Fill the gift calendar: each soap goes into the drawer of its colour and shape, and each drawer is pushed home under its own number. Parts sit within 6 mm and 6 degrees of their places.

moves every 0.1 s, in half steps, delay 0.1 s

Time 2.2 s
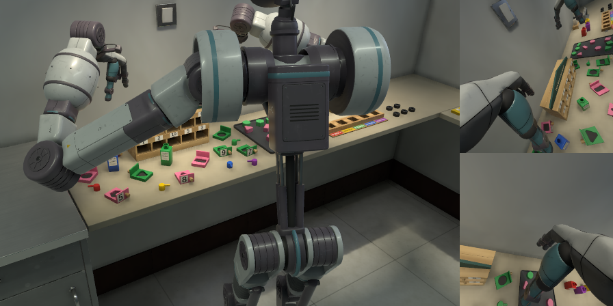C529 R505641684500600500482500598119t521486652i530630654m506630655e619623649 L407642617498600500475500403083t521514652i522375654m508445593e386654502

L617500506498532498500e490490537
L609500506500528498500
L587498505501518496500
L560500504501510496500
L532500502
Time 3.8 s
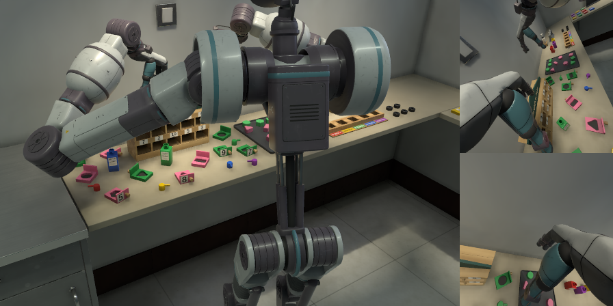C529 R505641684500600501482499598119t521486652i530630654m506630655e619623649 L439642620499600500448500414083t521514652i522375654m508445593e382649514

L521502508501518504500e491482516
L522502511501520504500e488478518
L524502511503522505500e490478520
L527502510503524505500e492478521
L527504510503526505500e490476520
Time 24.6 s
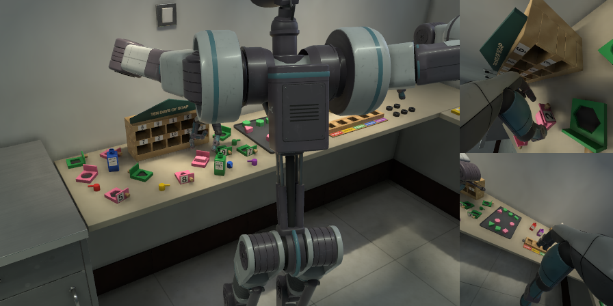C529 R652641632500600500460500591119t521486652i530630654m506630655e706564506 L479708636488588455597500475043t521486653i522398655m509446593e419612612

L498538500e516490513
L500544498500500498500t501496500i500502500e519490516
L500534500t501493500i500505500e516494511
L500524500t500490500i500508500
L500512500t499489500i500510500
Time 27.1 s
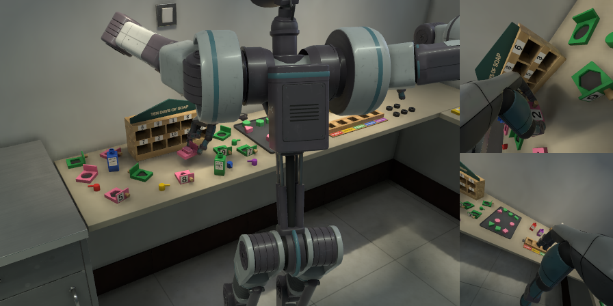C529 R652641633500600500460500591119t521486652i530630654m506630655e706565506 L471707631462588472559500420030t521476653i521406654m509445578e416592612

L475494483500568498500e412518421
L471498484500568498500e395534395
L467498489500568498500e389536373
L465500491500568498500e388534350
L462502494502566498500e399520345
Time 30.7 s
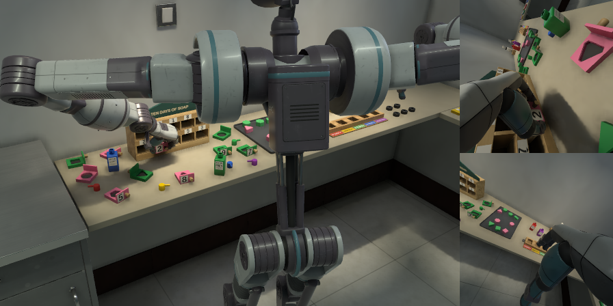C529 R652641632500600500460500591119t521486652i530630654m506630655e706564506 L438710634473584546414500449030t522476653i522406654m509445578e369601522

Lt500501500i500501500
Li500499500
hold
L502502500t499500500i500499500
L505500497t500501500
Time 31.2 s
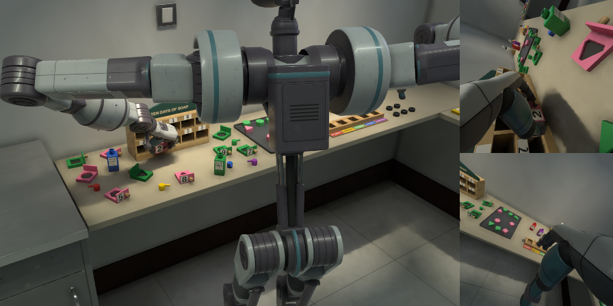C529 R652641633500600500460500591119t521486652i530630654m506630655e706564506 L438710634473584546414500449033t522478653i522404654m509445578e370602523

L511500486498502500500t500505500i500496500m500500501
L515498478496504497500t500507500i500495500m500501507
L520498482496504497500i500496500m500502509
L522498490496504497500t500497500i500502500m500501513e501504504
L528500504494506499500t500494500i500507500e502506521
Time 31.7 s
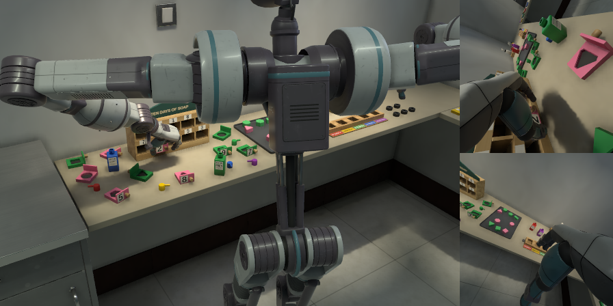C529 R652641632500600500460500591119t521486652i530630654m506630655e706564506 L441710631475586545413500451041t522485653i521399654m509446586e369601522

L528500514494506499500i501510500e502502531
L518500520496506497500t500496500i500505500
L506502520496504497500t500497500i500504500
L494500521t500497500
L487498522t499497500e500498510
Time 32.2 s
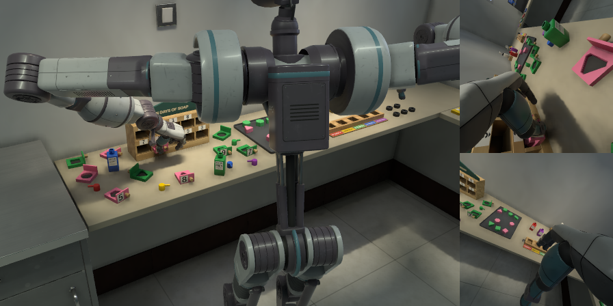C529 R652641633500600500460500591119t521486652i530630654m506630655e706564506 L446710634478588543411500455030t523478653i522408654m509446593e370601528

L483500521t498494499i501506499m500500499e501502506
L482500519t498486497i502515497m500500496
L486500518t499478495i503522495
L491500513t496503501i499495501m500500501
Lt495511503
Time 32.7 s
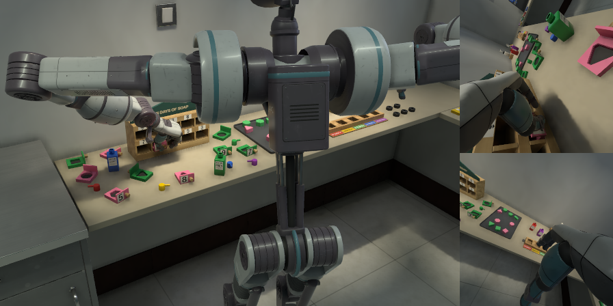C529 R652641632500600500460500591119t521486652i530630654m506630655e706564506 L442710638478588543411500455007t525463651i524425651m509446590e370601530

L499498506t494515503
Lt494511501
Lt495508500
L496502501
hold
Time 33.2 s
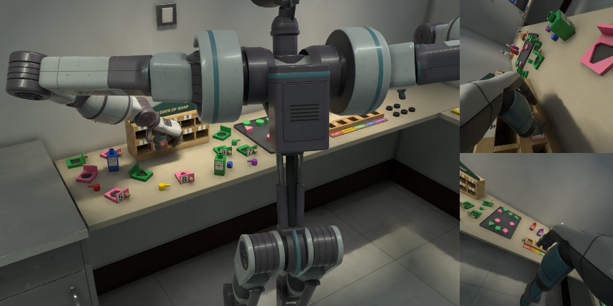C529 R652641632500600500460500591119t521486652i530630654m506630655e706564506 L442710639478588543411500455029t522477654i522410654m509446592e370601531

L504498491t495502499
L515492478t495503499i500498500
L525486477t498501499
L533482486500500500500t503498500
L553488509496492497500
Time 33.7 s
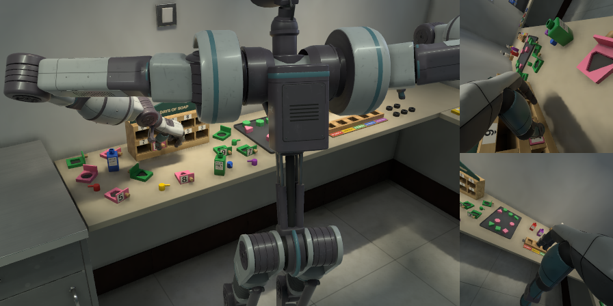C529 R652641632500600500460500591119t521486652i530630654m506630655e706564506 L447708635478588543411500455032t518480653i522408655m509446592e370602528

L573492531493484496500t503497500
L596496550486470491500t501498500e524534611
L612498562482456488500e537542636
L621498566481446484500e551550647
L621496566482442480500e561554639
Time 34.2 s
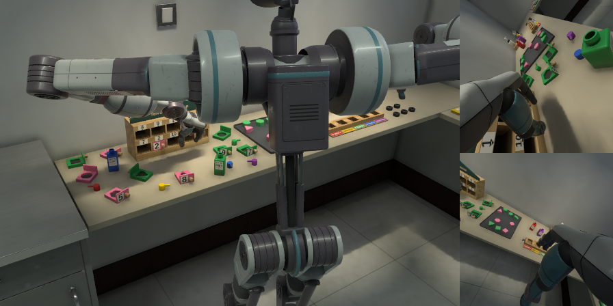C529 R652641633500600500460500591119t521486652i530630654m506630655e706564506 L468707645476593527425500434029t521477653i522408654m509446592e375608549

L617498565482442478500e570556629
L613498568486444477500e576556618
L608500573489444475500e579558604
L600500578491444474500e581558592
L593498586495446474500e583554582
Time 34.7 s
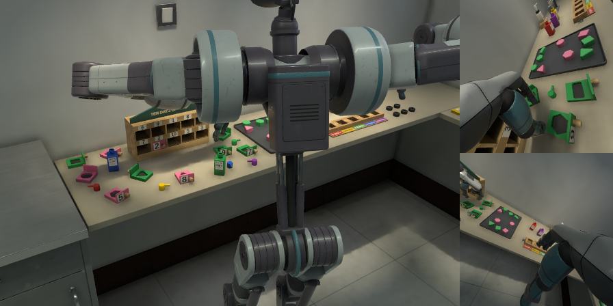C529 R652641633500600500460500591119t521486652i530630654m506630655e706564506 L498707663490599503468499405029t521476653i522408655m509446592e393622582

L587502591497446475500e587556573
L582500598501444474500e589556565
L577502604504442472500e592556558
L574504605508442473500e595558552
L574502607511444474500e601554547
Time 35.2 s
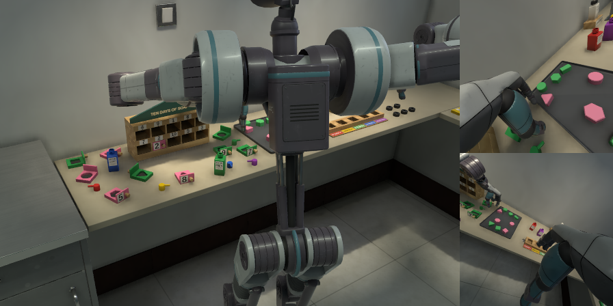C529 R652641633500600500460500591119t521486652i530630654m506630655e706564506 L521706688514599501518499402029t521476653i522408655m509446592e416637602

L571504602511452478500e603546546
L568500598509462484500e601532543
L554502576508476491500e583518535
L536500552
L515500528
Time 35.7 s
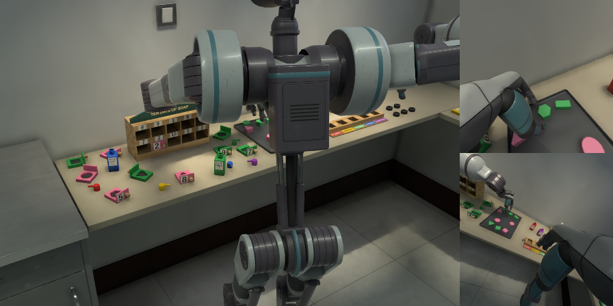C529 R652641633500600500460500591119t521486652i530630654m506630655e706564506 L539707711527595514550499413029t521476653i522408655m509446592e441646613

L504500511
hold
hold
hold
L503518507
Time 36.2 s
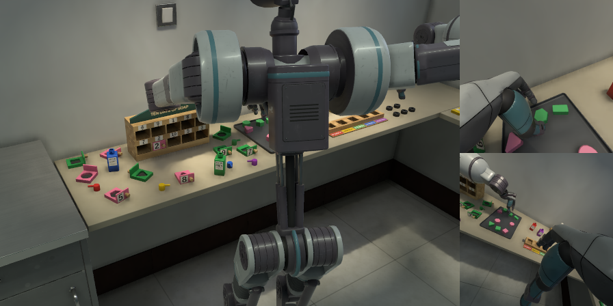C529 R652641632500600500460500591119t521486652i530630654m506630655e706564506 L540707714527595515550500413029t521476653i522408655m509446592e445646615

L504536511t500499500i500501500
L504544509t500496500i500505500
L503536505t500492500i500508500
L500522502t500489500i501510500e502504498
Lt500498500i500502500
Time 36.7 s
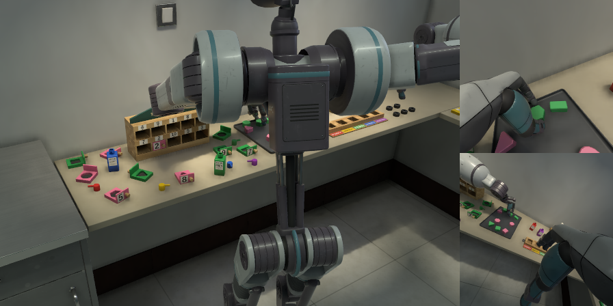C529 R652641633500600500460500591119t521486652i530630654m506630655e706564506 L541715716527595515550500413021t521471653i522413655m509446592e448650614

Lt501494499i501507499m500500498
Lt501488497i502513497m500501496
Lt502484496i503516496
Lt502482496i503517496m500500496
Lm500500496
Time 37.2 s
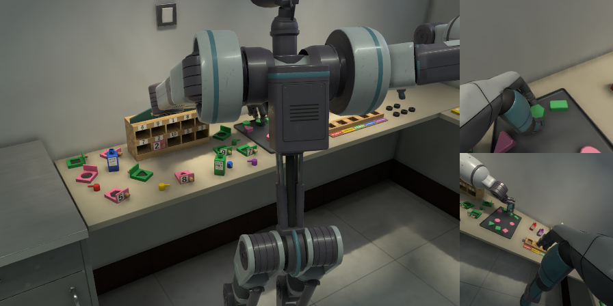C529 R652641633500600500460500591119t521486652i530630654m506630655e706564506 L541715716527595515550500413016t521468653i523416655m509447589e448650615

Lm500500496
L500496498m500500496
L500484498
L499470496500502500500m500500496
L489458485500504500500
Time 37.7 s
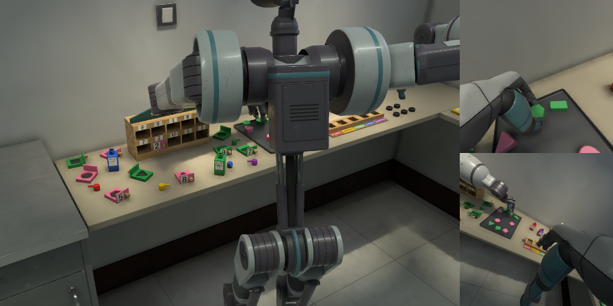C529 R652641633500600500460500591119t521486652i530630654m506630655e706564506 L541713715527595515550500413016t521468653i524416655m509446583e447649615

L476454469500510500500
L464462448500520500500m500499498e422476474
L451478431498532500500e402472460
L440490414498546500500e381470441
L432494402498556498500m500498499e372464427
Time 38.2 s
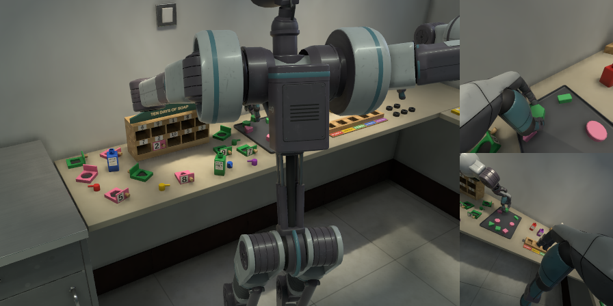C529 R652641633500600500460500591119t521486652i530630654m506630655e706565506 L533704703528595511533500406017t521468653i524416655m509446579e432644610

L427498397498560498500e374456419
L427498397498560498500e386448419
L429502396498560498500e398440422
L429502396496560497500
L429500398496560497500
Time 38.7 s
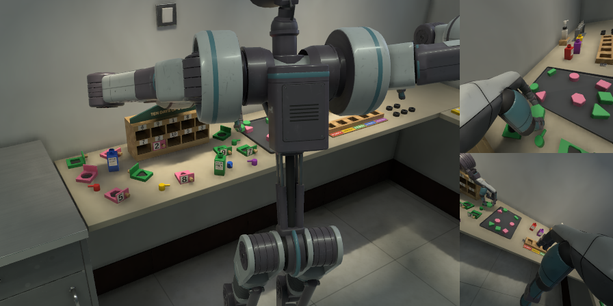C529 R652641632500600500460500591119t521486652i530630654m506630655e706565506 L515704675530595495481501402018t521468653i524416655m509444579e402633590

L431500400496556497500
L439504410498544500500
L450506426498528500500e461460451
L469512451496514499500
L484512476
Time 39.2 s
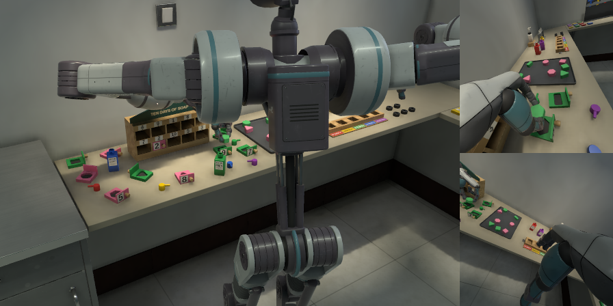C529 R652641632500600500460500591119t521486652i530630654m506630655e706565506 L499705652526595485447501415018t521468653i524416655m509444579e386619573

L496512491
hold
hold
hold
L498512500
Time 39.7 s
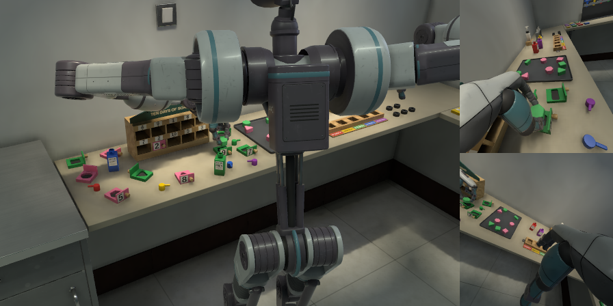C529 R652641633500600500460500591119t521486652i530630654m506630655e706564506 L498707650526595483446500416018t521468653i524416655m509444579e385618571

L498526500500498502500
L498532500500496502500
L498528502t502488497i501513497
L498524502t501496499i500504499
L500518500t500501500i500499500
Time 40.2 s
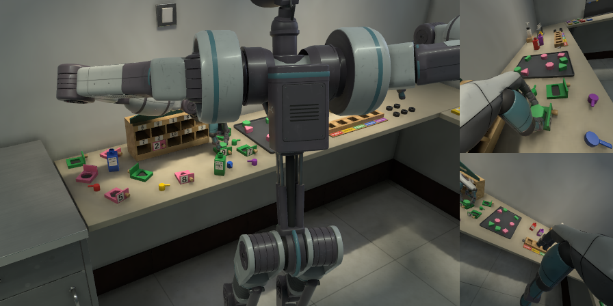C529 R652641633500600500460500591119t521486652i530630654m506630655e706564506 L498713650525595483447499415018t522468653i523416655m509444579e385621571

hold
L500502500t500501500
L500502500i500499500
Lt500503500i500497500
L500502500500500502500t500505500i499494500m500501504
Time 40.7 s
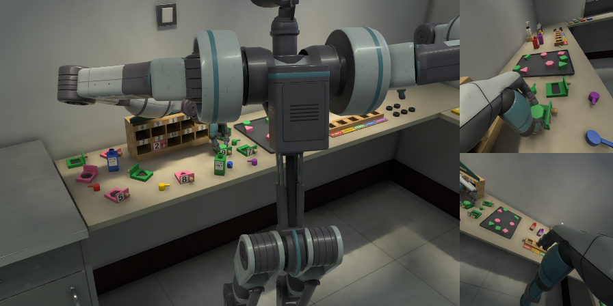C529 R652641632500600500460500591119t521486652i530630654m506630655e706564506 L498715650525595483447499415021t521471653i523414655m509444579e386622571

Lt500505500i499493500m500502509
Lt500503500i498494500m500502509
Li498495500m500501509
Lm500500506
Li499498500
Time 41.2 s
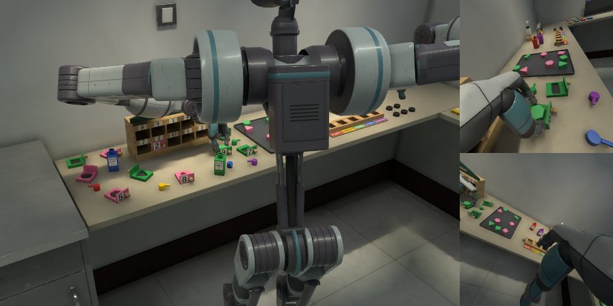C529 R652641632500600500460500591119t521486652i530630654m506630655e706564506 L498715650525595483447499415028t521475653i522407655m509446590e386622571

hold
Li499500500m500500501
L500494500i499501500
L500476500
L504464499505508507500t500504500i499497500e497476505
L510466492516522520500t500508500i500494500e503472517
